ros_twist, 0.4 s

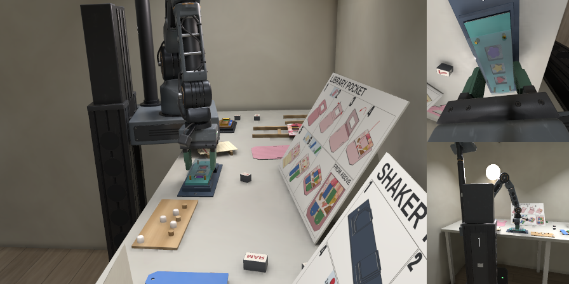R 115 -324 47, 1 0 -100, -99 17 -1, 55. Base. Camera 120 -1320 401, 3 96 -28, 100 -5 -5

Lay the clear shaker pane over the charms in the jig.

twist: {linear: {x: 0.000, y: 0.000, z: -0.017}, angular: {x: 0.00, y: 0.00, z: 0.00}}
gripper: {position: 0.045}
cmd_vel: {linear: {x: 0.000, y: 0.000}, angular: {z: 0.000}}
